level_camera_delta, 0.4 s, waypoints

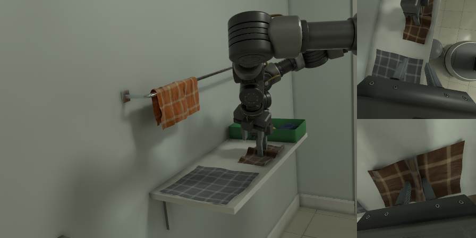R 273 505 1401, 0 100 0, 59 0 81, 30. L 204 383 1201, 4 88 48, 80 26 -54, 44. Base. Camera 1339, -3 23 97, 99 12 0

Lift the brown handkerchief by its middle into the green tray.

R500503500501500499490 L500500501 B500500500
